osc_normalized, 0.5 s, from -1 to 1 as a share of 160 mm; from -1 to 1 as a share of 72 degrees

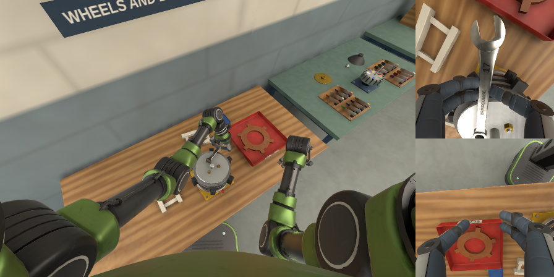R 441 -420 1023, 0 0 -100, -51 86 0, 52, tips 0 -35 145, 12 34 146, -12 34 147. L 549 -85 983, 0 6 -100, -63 -78 -4, 12, tips 0 14 128, 12 -15 129, -12 -15 130. Base. Camera 103 -4 1817, 52 -2 -85, -3 -100 0

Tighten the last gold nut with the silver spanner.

[0.000, 0.000, 0.000, 0.000, 0.000, 0.000, 0.17, 0.000, 0.000, 0.000, 0.000, 0.000, 0.000, 0.000, 0.000, 0.000, -0.006, 0.015, 0.089, 0.001, 0.001, 0.007, 0.99, 0.000, 0.000, 0.000, 0.000, 0.000, 0.000, 0.000, 0.000, 0.000, 0.000, 0.000, 0.000]
